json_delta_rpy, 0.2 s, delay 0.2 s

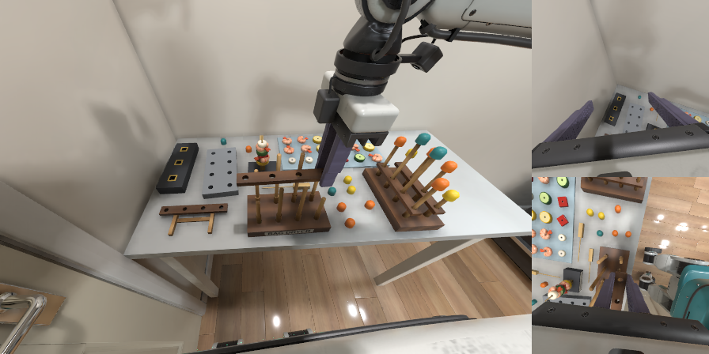R 376 -152 204, 1 1 -100, -100 3 -1, 25. L 611 155 483, 52 24 -82, 42 -91 0, 128. Camera 148 -9 459, 67 -8 -74, -11 -99 0

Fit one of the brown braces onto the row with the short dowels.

{"right": {"position": {"x": -0.4, "y": -1.0, "z": -9.9}, "grip": 0.00}}
